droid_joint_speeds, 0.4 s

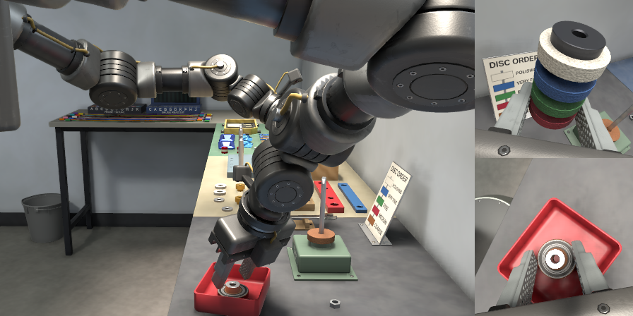R joints 77 35 -114 111 -36 -8 -119, 415 -108 40, -5 49 -87, 100 9 0, 40. L joints 58 18 -51 61 -45 8 -138, 716 25 190, 37 -85 -38, -92 -40 0, 46. Torso joints 710. Base. Camera 69 -689 384, 50 83 -23, 86 -52 1

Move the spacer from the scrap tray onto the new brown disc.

[-0.03, -0.01, -0.01, -0.03, 0.02, -0.01, -0.03, 0.63, 0.00, 0.00, 0.00, 0.00, 0.00, 0.00, 0.00, 0.67, 0.000, 0.000, 0.000, 0.000]
